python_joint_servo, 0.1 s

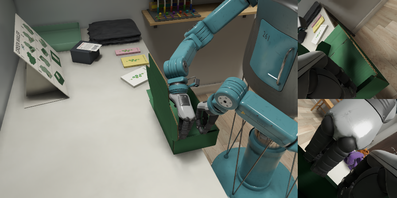R joints 55 6 -63 74 68 -50 -44, 485 114 87, 16 20 -97, 1 98 21, 0, tips 14 40 124, 21 49 125, 4 51 124. L joints 32 30 -38 114 54 -85 -37, 405 113 89, 9 14 -99, -11 99 13, 0, tips 14 -43 124, 20 -50 125, 3 -48 124. Torso joints 310. Base. Camera 735 675 722, -19 -76 -62, -97 25 -1
right.servo_j([0.956, 0.105, -1.101, 1.293, 1.186, -0.875, -0.768])
right.gripper.move(0.000)
right.move_thumb(0.014, 0.040, 0.124)
right.move_index(0.021, 0.049, 0.125)
right.move_middle(0.004, 0.051, 0.124)
left.servo_j([0.558, 0.515, -0.659, 1.983, 0.942, -1.475, -0.639])
left.gripper.move(0.000)
left.move_thumb(0.014, -0.043, 0.124)
left.move_index(0.020, -0.050, 0.125)
left.move_middle(0.003, -0.048, 0.124)
torso.move(0.310)
base.move(0.000, 0.000, 0.000)

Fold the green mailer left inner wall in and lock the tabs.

right.servo_j([0.946, 0.098, -1.110, 1.242, 1.194, -0.876, -0.796])
right.move_thumb(0.016, 0.046, 0.122)
right.move_index(0.020, 0.044, 0.124)
right.move_middle(0.004, 0.047, 0.124)
left.servo_j([0.540, 0.524, -0.663, 1.947, 0.936, -1.444, -0.674])
left.move_thumb(0.016, -0.045, 0.123)
left.move_index(0.021, -0.049, 0.125)
left.move_middle(0.004, -0.049, 0.125)
torso.move(0.308)
